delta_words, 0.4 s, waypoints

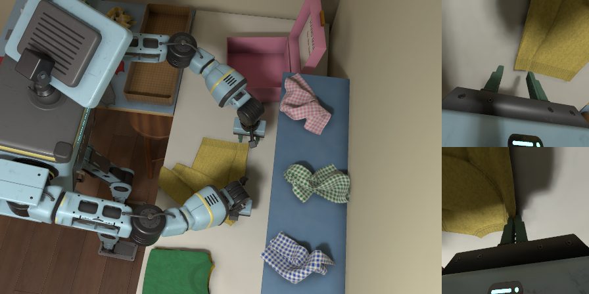R 36 1598 512, 0 100 1, 99 0 -14, 4. L 92 1544 785, 2 100 0, -99 2 15, 49. Base. Camera 2399, -1 90 44, 100 1 0

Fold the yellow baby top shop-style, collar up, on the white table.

R right 0 tipaway 0 close 3 L left 18 up 2 near 5 cw 2 B500500500
